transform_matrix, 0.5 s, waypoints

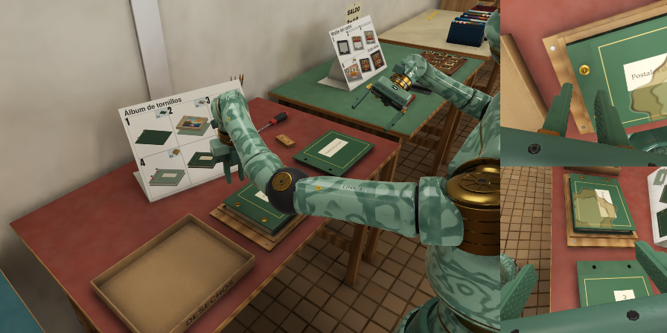R 455 -233 1028, 20 81 -55, 93 2 37, 110. L 635 199 961, 0 0 -100, -50 -87 0, 26. Base. Camera 61 764 1554, 55 -61 -57, -75 -66 -3
right matrix: -0.314 0.927 0.203 0.455 0.584 0.021 0.812 -0.233 0.749 0.373 -0.548 1.028; gripper: 0.110
left matrix: 0.867 -0.499 -0.003 0.635 -0.499 -0.867 0.000 0.199 -0.003 0.002 -1.000 0.961; gripper: 0.026
base: 0.000 0.000 0.000

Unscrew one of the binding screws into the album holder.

right matrix: -0.315 0.927 0.203 0.455 0.584 0.021 0.812 -0.233 0.748 0.374 -0.548 1.028
left matrix: 0.718 -0.696 -0.004 0.632 -0.696 -0.718 -0.002 0.198 -0.002 0.004 -1.000 0.903
